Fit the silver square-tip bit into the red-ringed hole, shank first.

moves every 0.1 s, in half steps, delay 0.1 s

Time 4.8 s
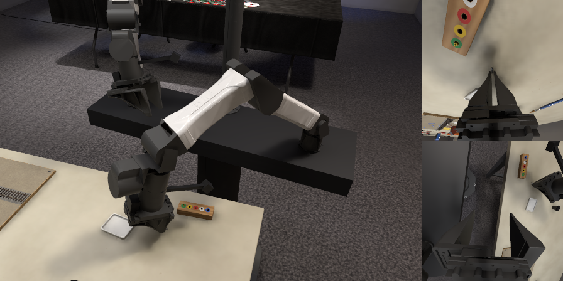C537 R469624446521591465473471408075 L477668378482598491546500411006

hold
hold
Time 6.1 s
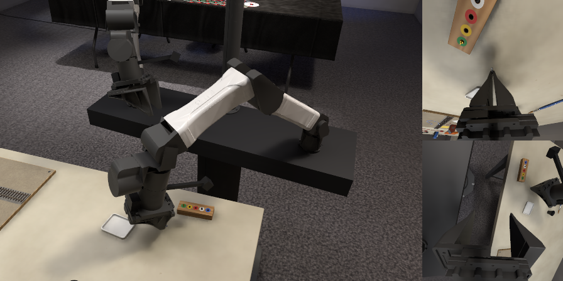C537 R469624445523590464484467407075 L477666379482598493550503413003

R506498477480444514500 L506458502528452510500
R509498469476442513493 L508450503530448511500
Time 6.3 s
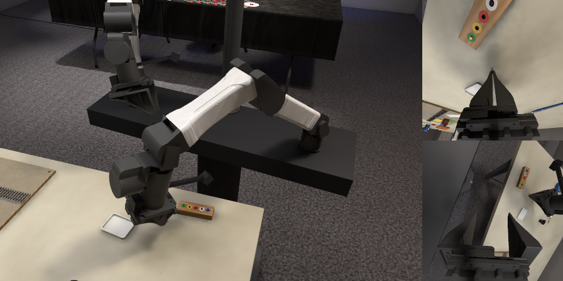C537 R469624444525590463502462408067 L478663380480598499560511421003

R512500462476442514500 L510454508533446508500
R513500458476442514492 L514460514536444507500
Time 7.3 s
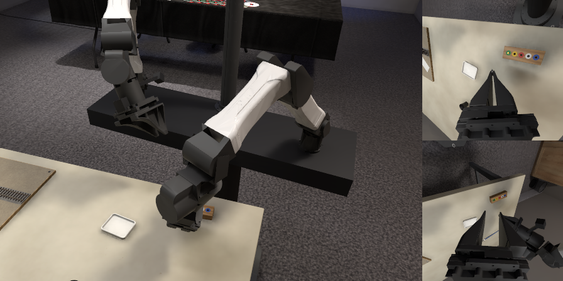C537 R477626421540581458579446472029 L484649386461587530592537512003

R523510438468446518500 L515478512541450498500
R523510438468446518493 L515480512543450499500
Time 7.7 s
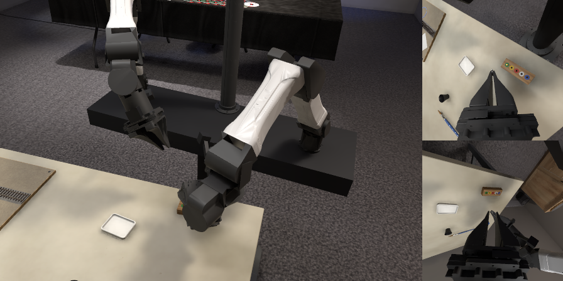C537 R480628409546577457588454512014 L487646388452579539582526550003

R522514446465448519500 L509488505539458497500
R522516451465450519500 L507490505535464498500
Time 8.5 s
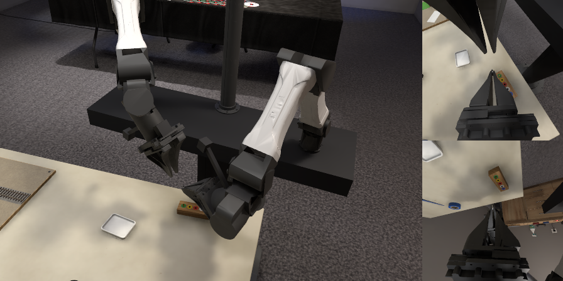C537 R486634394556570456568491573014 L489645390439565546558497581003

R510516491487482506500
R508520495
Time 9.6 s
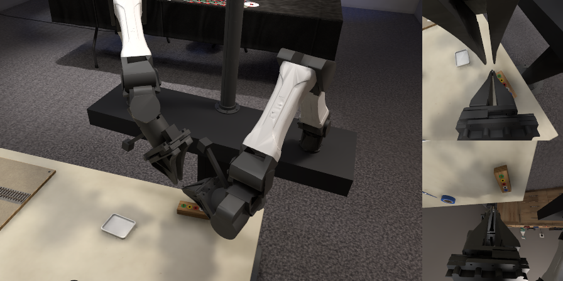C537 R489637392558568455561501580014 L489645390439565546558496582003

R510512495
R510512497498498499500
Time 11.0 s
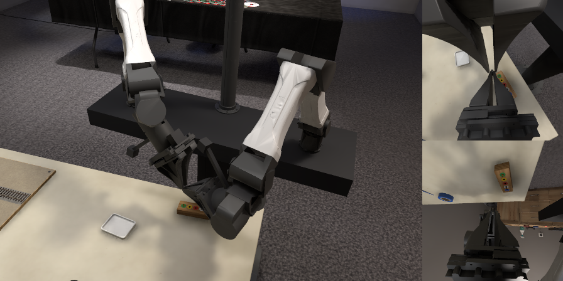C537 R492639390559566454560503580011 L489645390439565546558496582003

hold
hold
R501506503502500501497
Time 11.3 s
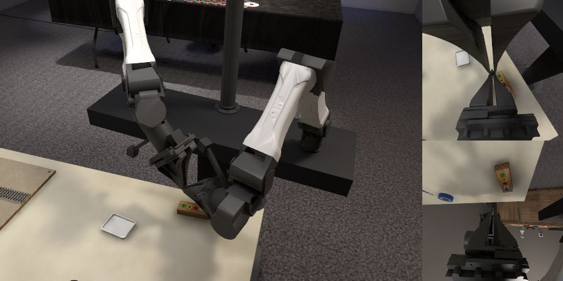C537 R492639390559566454560503580009 L489645390439565546558496582003

hold
hold
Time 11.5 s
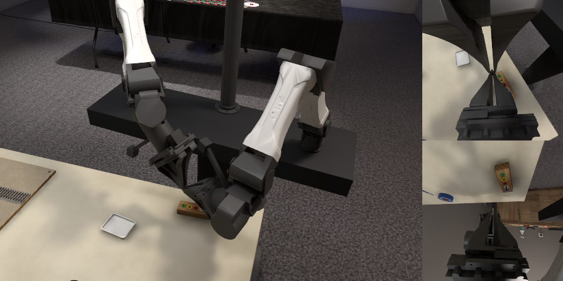C537 R492639390559566454560503580008 L489645390439565546558496582003

hold
hold
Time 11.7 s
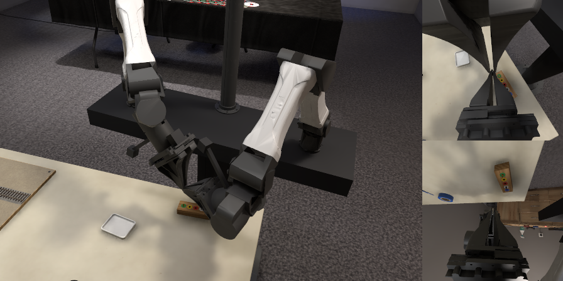C537 R492639390559566454560503580008 L489645390439565546558497581003

hold
hold
hold
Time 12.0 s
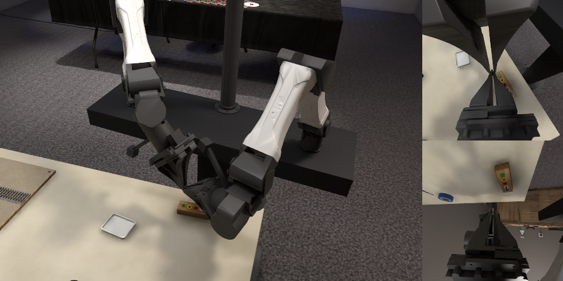C537 R492639390559566454560503580008 L489645390439565546558498581003

hold
hold
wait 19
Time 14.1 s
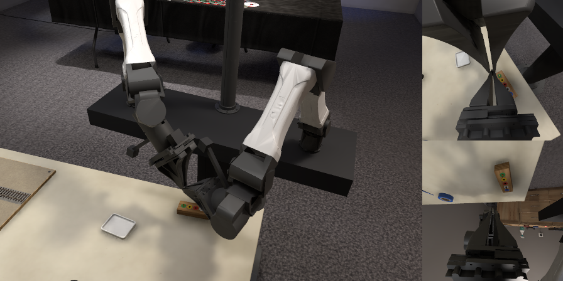C537 R492639390559566454560503580007 L489645390439565546559498581003

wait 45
R501506503502500501506
hold
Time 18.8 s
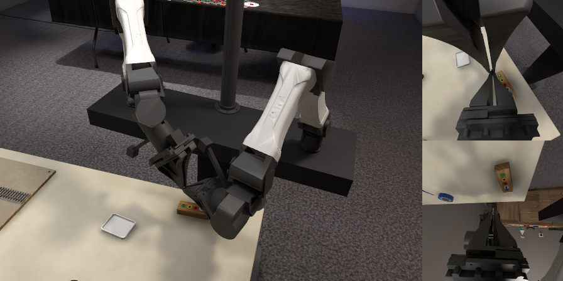C537 R492639390559566454560503580007 L489645390439565546559498581003

R503506503502500501500
hold
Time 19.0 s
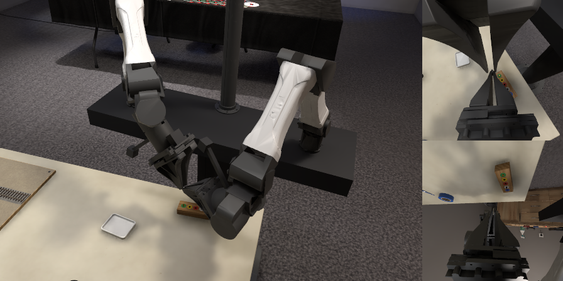C537 R492639390559566454560503580013 L489645390439565546558497581003

R501504503
R501500503499502502500
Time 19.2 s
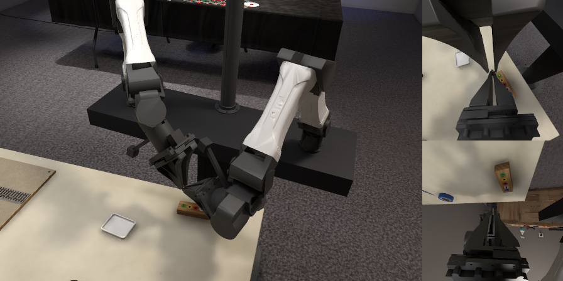C537 R492639390559566454560503580013 L489645390439565546558497581003

R502498505497502501500
R501496504496502501500
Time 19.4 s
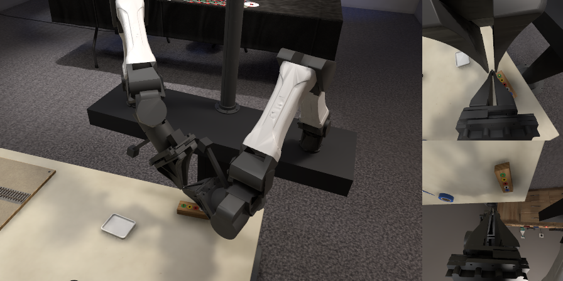C537 R492639390558566453560503580013 L489645390439565546558497581003

hold
R499494502497502501500
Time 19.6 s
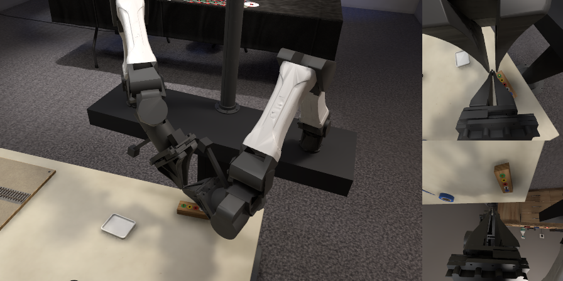C537 R492639391558566452561504579013 L489645390439565546558497581003

hold
hold
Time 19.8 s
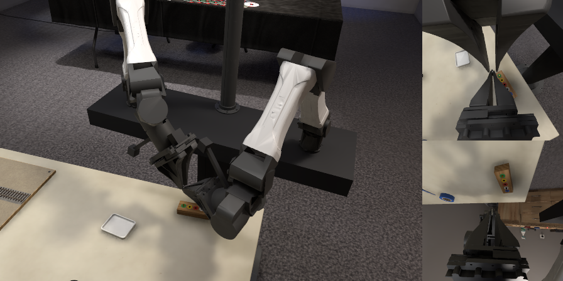C537 R492639391557566452561505579013 L489645390439565546558497581003

hold
R503492499
R503490499496500499500
hold
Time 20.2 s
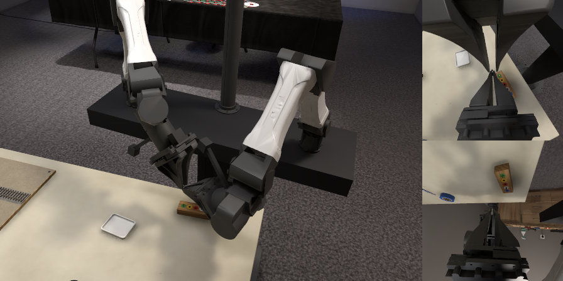C537 R492639391557566452561505579013 L489645390439565546558497581003

R503490499
hold
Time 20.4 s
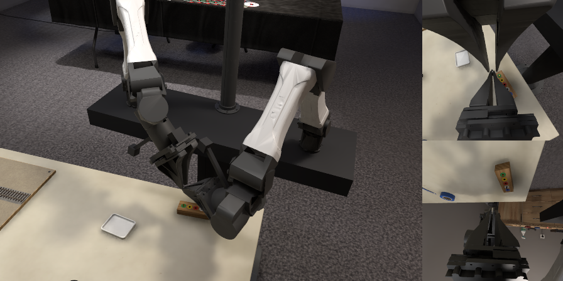C537 R492639391558565451561505579013 L489645390439565546558497581003

hold
R503494499498500499497
hold
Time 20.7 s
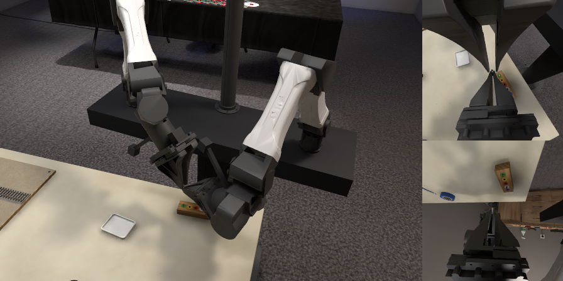C537 R492639391558566451561505579010 L489645390439565546558497581003

R503492499498500499497
hold
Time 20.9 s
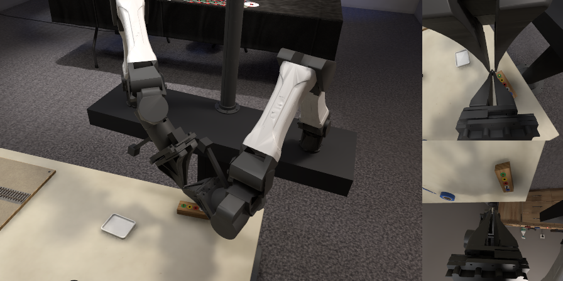C537 R492639390557565451561506579003 L489645390439565546558497581003

R502494501498500499497
hold
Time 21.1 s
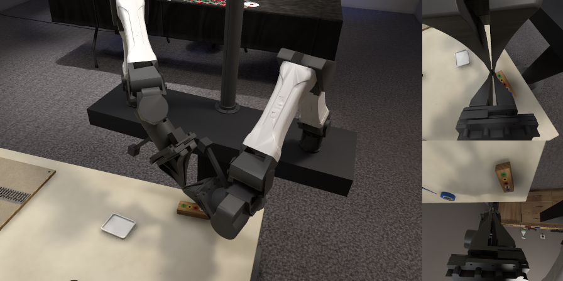C537 R492639390557565451561506579001 L489645390439565546558497581003

R502494501 L499494497501498503507
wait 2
R502494501498500499507
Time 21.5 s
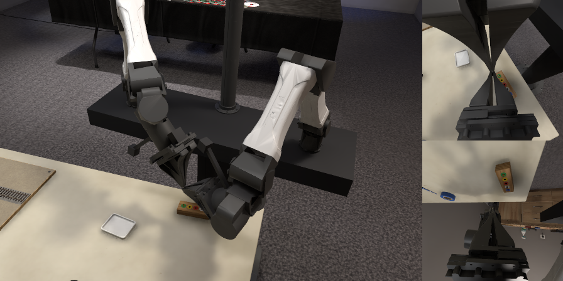C537 R492639390557565451561506579001 L489645390439565546558497581003

hold
hold
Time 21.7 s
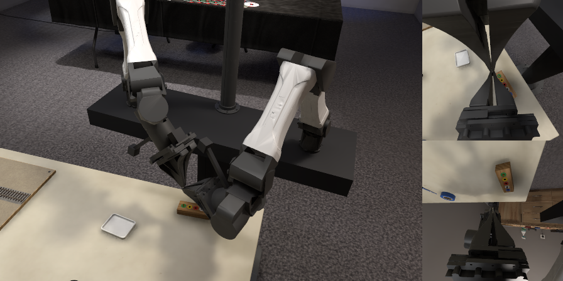C537 R492639390557565451561506579001 L489645390439565546558497581003

L499492496502498501513
hold
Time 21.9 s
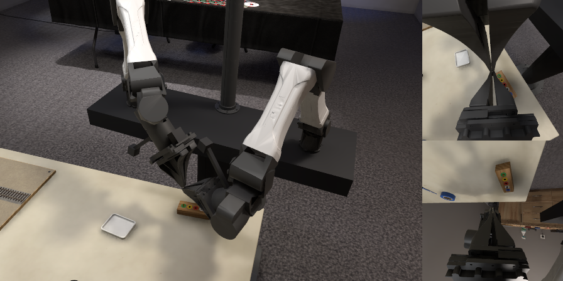C537 R492639390557565451561506579001 L489645390439565546558497581014

L499492497
L499494497
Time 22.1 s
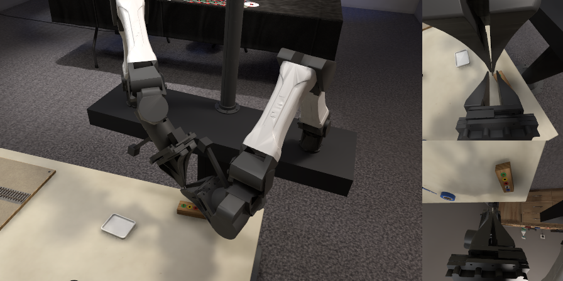C537 R492639390557565451561506579001 L489645390440565546558496581016

R499488502500500500500 L510496491
R496478505502502501500 L528496482499500502500
R499476508508506503500 L554490475496498501500
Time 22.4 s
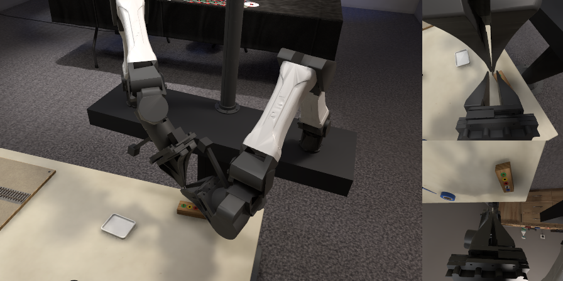C537 R492639390557566451562505579001 L490645390439565546558496582016

R502482507515514505500 L579482471490490498500
R505492504524522509500 L599474479484482496500
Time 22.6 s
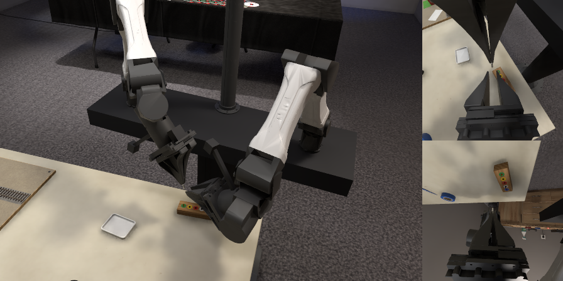C537 R492637392556567452562504578001 L494645388439565545558497582016

R512502502529526513500 L612464492481476493500
R518518502532528516500 L617456507479472492500
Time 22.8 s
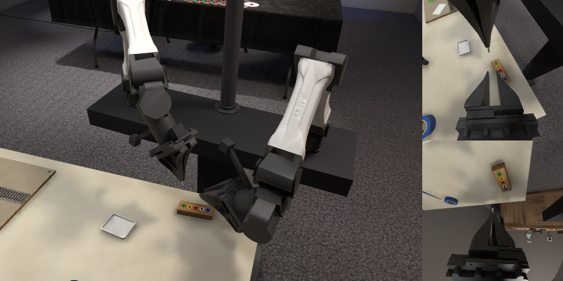C537 R492636392551572453567500574001 L503643385438568539553500585016

R522534504534530519500 L618454522480472491500
R525546503531530520500 L617454536483470489500
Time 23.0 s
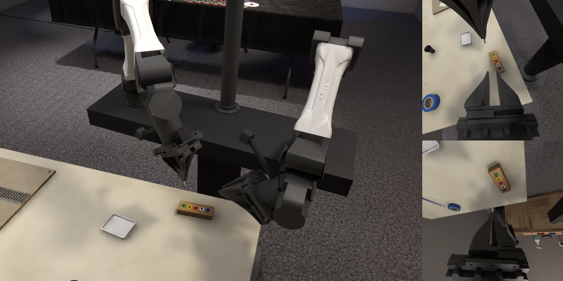C537 R493637392544579457574496567001 L514639385436572528545505589016

R523550500527528520500 L616454544483470487500
R520548499520524520500 L609456552483468487500
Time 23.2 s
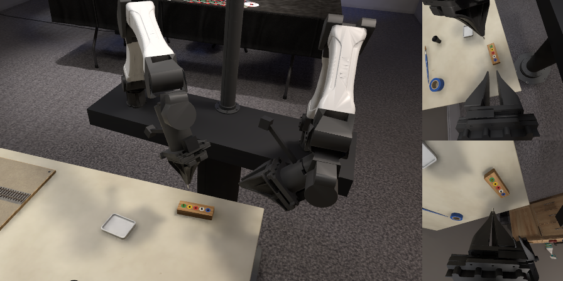C537 R495641392534586461580494559001 L525634387436575517536510593016

R517546500517520519500 L601458556482468485500
R513544500513516516500 L586464555485466484500
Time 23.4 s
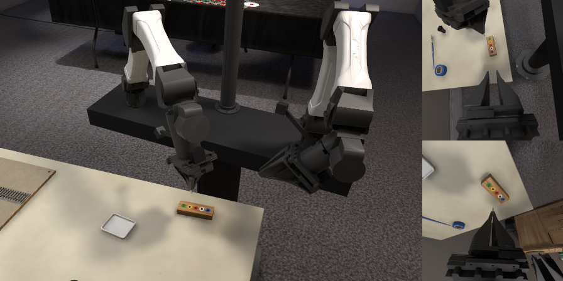C537 R497645392526590465585496552001 L536629391438578505526515595016

R509542499511512510500 L570470547487466484500
R504536499506508507500 L549482535488468485500
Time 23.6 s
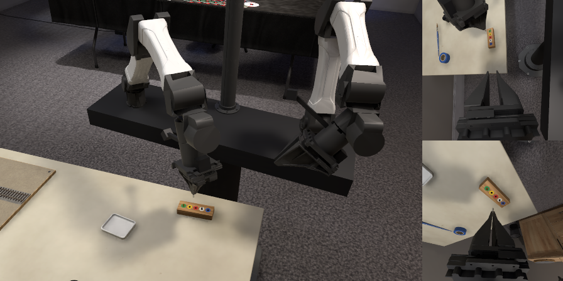C537 R499649392519593468588498547001 L544626396442581493516520597016

R502532501 L529490521490474488500
R502522501 L515496512491482490500
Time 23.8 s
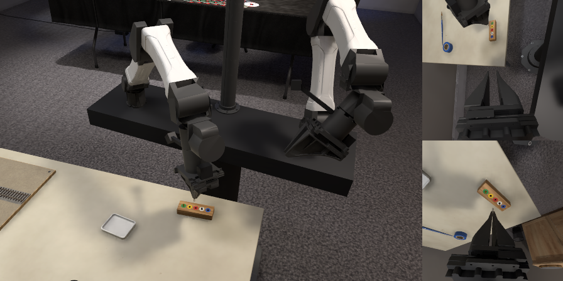C537 R499653392516594470590499544001 L549623399447583483507524597016

R502516501
hold
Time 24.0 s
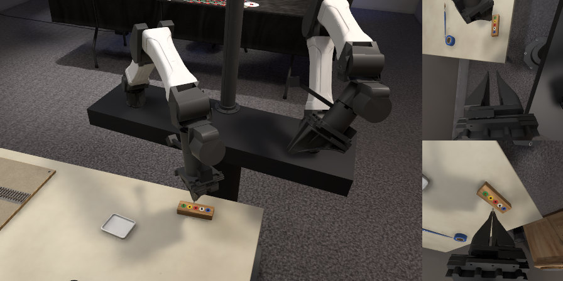C537 R499654392516594470590499544001 L550623400451584477502527596016

hold
hold
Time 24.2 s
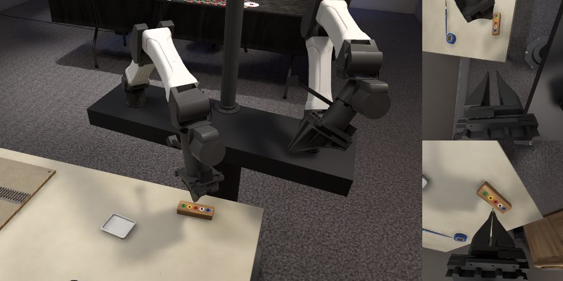C537 R499654392516594469590499544001 L551622400452584476500528596016

R502510505500500500500
R506510507498500499500
R505512508
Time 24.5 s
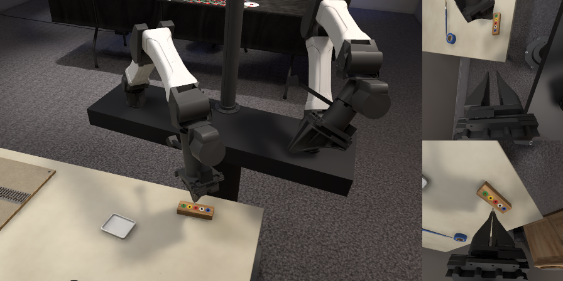C537 R500655392516594469590499544001 L551622400452584476500528596016

R505508504
R504504501
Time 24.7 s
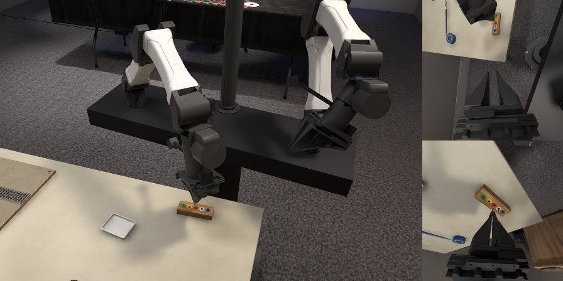C537 R500657393516594470590499544001 L551622400452584476500528596016

R503502499
R502504501
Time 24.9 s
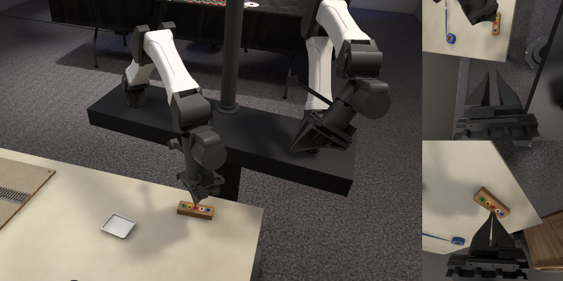C537 R500658393516594470590499544001 L551622400452584476500528596016

R502504501
hold
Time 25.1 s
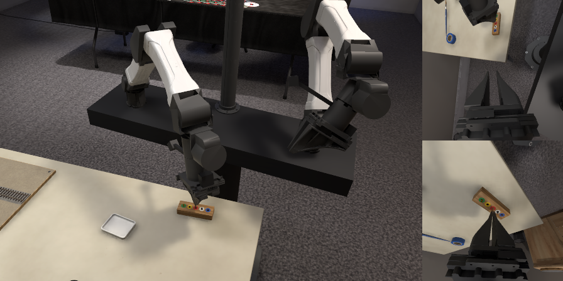C537 R500659393516594469590499544001 L551622400452584476500528596016

hold
R503492499
R503488499
R503492497
R503496497500500500500
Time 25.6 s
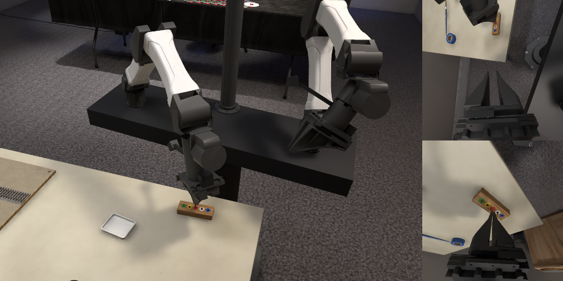C537 R500659393516594470590499544001 L551622400452584476500528596016

R503498497
R504502499
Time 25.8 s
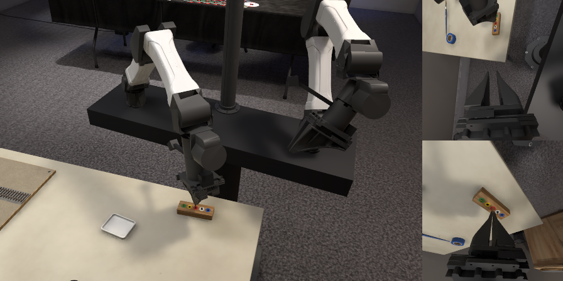C537 R500659393516594470590499544001 L551622400452584476500528596016

R504506501
hold
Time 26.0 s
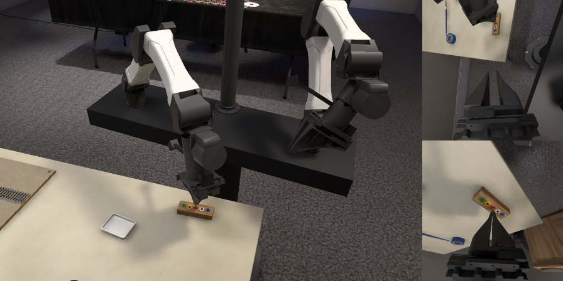C537 R500658393516594469590499544001 L551622400452584476500528596016

R499510504
hold
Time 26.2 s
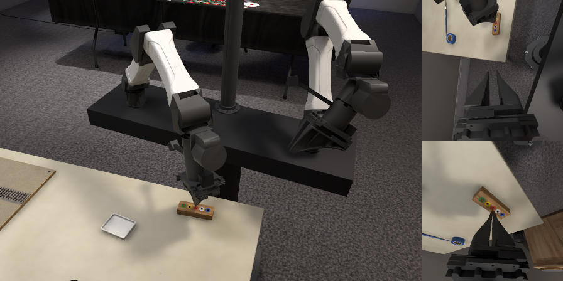C537 R500659393516594469590499544001 L551622400452584476500528596016

R501510504
hold
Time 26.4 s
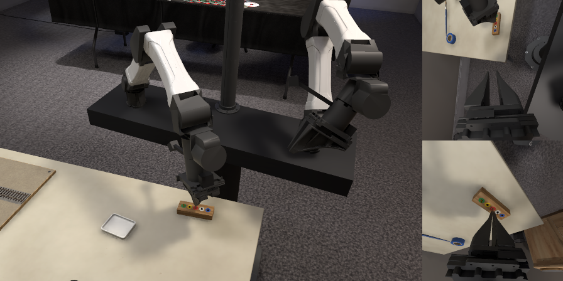C537 R500659393516594469590499544001 L551622400452584476500528596016

R501508504
hold
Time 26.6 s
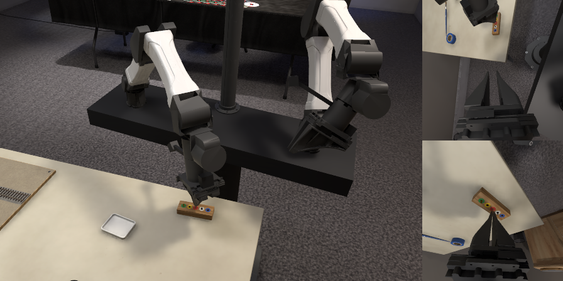C537 R500660393516594469590499544001 L551622400452584476500528596016

R499504502
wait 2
R501506503
R499510502
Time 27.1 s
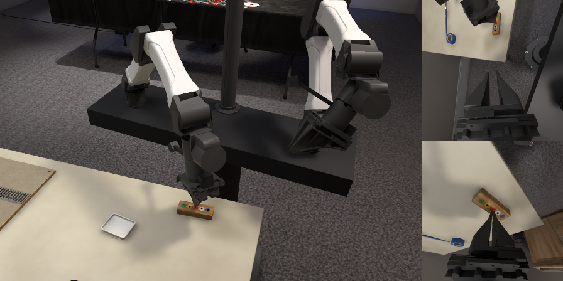C537 R500660393516594469590499544001 L551622400452584476500528596016

R500512500
R501514503
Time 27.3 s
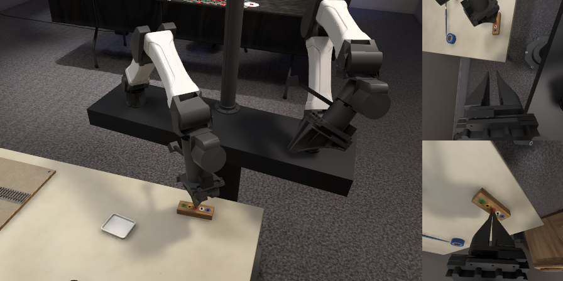C537 R500660393516594469590499544001 L551622400452584476500528596016

R499514502
hold
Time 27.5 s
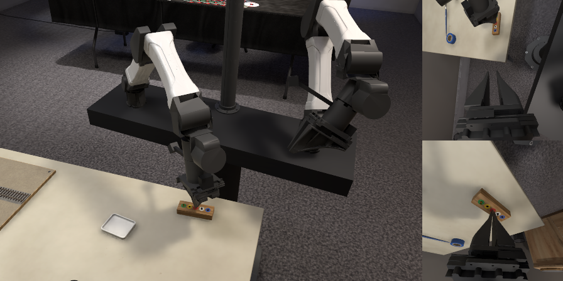C537 R500661393516594469590499544001 L551622400452584476500528596016

R499510502
R499510502
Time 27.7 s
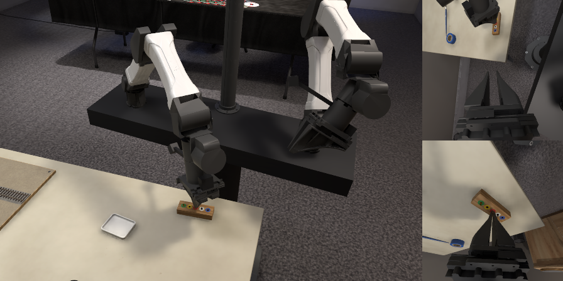C537 R500661393516594469590499544001 L551622400452584476500528596016

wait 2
R499510502502502501510
R499510502502502501508
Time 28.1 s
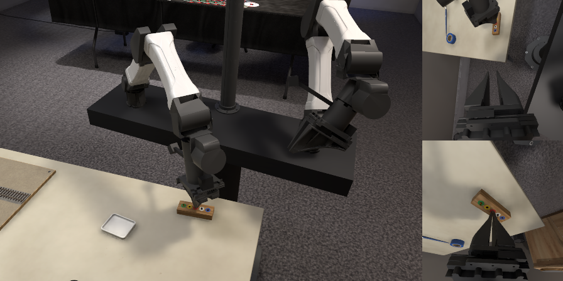C537 R500661393516594469590499544001 L551622400452584476500528596016

hold
hold
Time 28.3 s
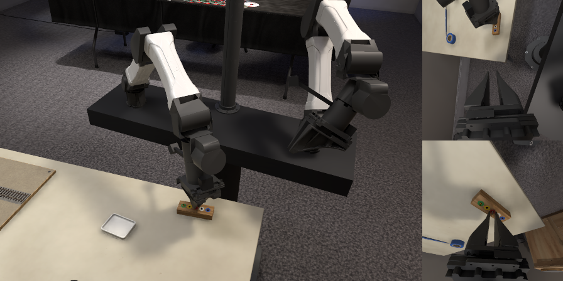C537 R500662393516594469590499544009 L551622400452584476500528596016

R500500500500500500500
R503486499
R504470501
